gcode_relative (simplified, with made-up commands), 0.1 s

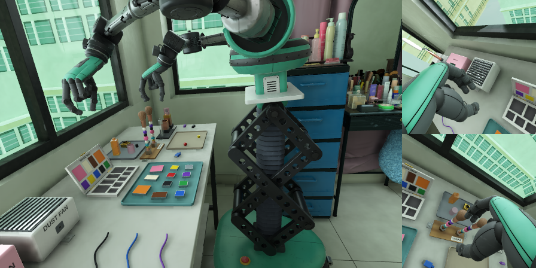R 415 94 253, 2 0 -100, 99 -17 2, 50, tips 15 14 125, 24 79 126, 7 79 125, -10 40 66, -21 39 59. L 501 378 287, 1 0 -100, -50 -87 0, 24, tips 15 -27 125, 24 -67 126, 6 -67 125, -10 -40 66, -21 -39 60. Base. Camera 59 938 414, 20 -92 -34, -98 -18 -8

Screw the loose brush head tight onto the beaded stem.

T1 G91 G1 X-11.1 Y1.8 Z1.3 A0.0 B0.0 C0.0 S49.8
T2 G91 G1 X0.0 Y0.0 Z0.0 A0.0 B0.0 C0.0 S24.8
